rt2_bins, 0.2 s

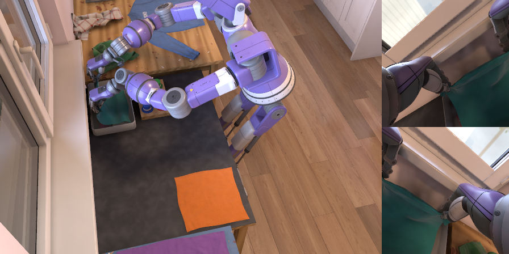R 672 -198 112, 24 0 -97, 97 -1 24, 0, tips 13 38 125, 21 47 125, 4 48 125, -13 47 122. L 674 -21 113, 24 0 -97, -97 1 -24, 0, tips 14 -38 126, 21 -49 125, 4 -47 125, -13 -47 122. Base. Camera 516 1191 1392, -14 -61 -78, -97 22 -1

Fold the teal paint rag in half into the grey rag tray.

0 123 128 126 127 133 128 255 128 128 128 128 128 128 128 128 128 128 128 128 124 128 126 129 132 128 255 128 128 128 128 128 128 128 128 128 128 128 128 128 128 128
